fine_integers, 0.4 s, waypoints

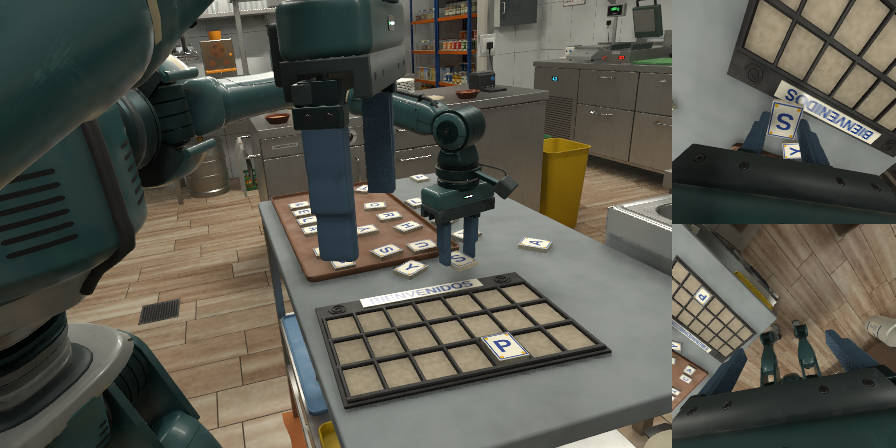R 412 -61 302, 0 0 -100, 0 -100 0, 110. L 446 396 52, -2 1 -100, -74 -67 1, 39. Base. Camera 488 -353 404, -29 89 -36, 96 28 -9
41198,-6109,30168,31409,1,10,11000,44613,39633,5206,-28668,12782,299,3873,0,0,0

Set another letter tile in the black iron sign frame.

41199,-6119,30183,31417,0,-1,11000,56199,27873,4762,-27217,15667,211,100,-11,17,1
